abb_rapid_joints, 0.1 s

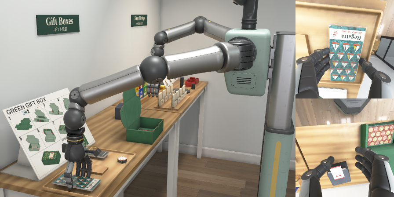R joints 111 39 -118 100 -68 15 60, 548 -211 960, 1 8 -100, 0 100 8, 54, tips 0 -37 145, 23 35 147, 0 35 146, -23 35 147. L joints 86 44 -126 36 -61 28 2, 589 586 809, 0 1 -100, -3 100 1, 72, tips 0 46 145, 23 -44 147, 0 -44 147, -23 -44 147. Torso joints 739. Base. Camera -15 1545 1408, 32 -91 -25, -94 -33 2
T_ROB_R: MoveAbsJ [110.9,39.0,-117.8,100.4,-68.5,14.9,60.4], vmax, fine, tool0;
T_ROB_R: g_MoveTo 54.3;
T_ROB_R: Set_thumb [0.0,-36.7,144.8];
T_ROB_R: Set_index [23.0,35.3,146.6];
T_ROB_R: Set_middle [0.0,35.4,146.5];
T_ROB_R: Set_ring [-23.0,35.2,146.7];
T_ROB_L: MoveAbsJ [85.5,43.8,-126.1,36.1,-61.4,27.9,2.3], vmax, fine, tool0;
T_ROB_L: g_MoveTo 72.1;
T_ROB_L: Set_thumb [0.0,45.8,145.2];
T_ROB_L: Set_index [23.0,-43.9,146.8];
T_ROB_L: Set_middle [0.0,-44.0,146.9];
T_ROB_L: Set_ring [-23.0,-44.3,146.9];
Set_torso [739.1];
Set_base [0.0,0.0,0.0];

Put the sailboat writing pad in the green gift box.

T_ROB_R: g_MoveTo 55.3;
T_ROB_R: Set_thumb [0.0,-37.1,144.4];
T_ROB_R: Set_index [23.0,35.9,146.6];
T_ROB_R: Set_middle [0.0,36.4,146.1];
T_ROB_R: Set_ring [-23.0,35.1,146.6];
T_ROB_L: MoveAbsJ [85.9,43.9,-126.1,36.3,-61.6,27.8,2.2], vmax, fine, tool0;
T_ROB_L: g_MoveTo 57.1;
T_ROB_L: Set_thumb [0.0,37.3,145.1];
T_ROB_L: Set_index [23.0,-38.0,146.7];
T_ROB_L: Set_middle [0.0,-38.2,146.7];
T_ROB_L: Set_ring [-23.0,-39.3,146.8];
